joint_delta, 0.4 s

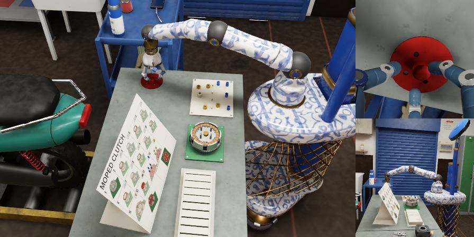R joints 22 67 -19 48 18 68 -9, 612 -307 42, -1 0 -100, 89 -46 -1, 44, tips 0 -30 147, 26 15 147, -26 15 147. Torso joints 506. Base. Camera 676 972 1212, -9 -64 -76, -99 15 -1

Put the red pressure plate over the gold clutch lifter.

R501511503488499500494499t500501500i500500500m501499500 B500500500
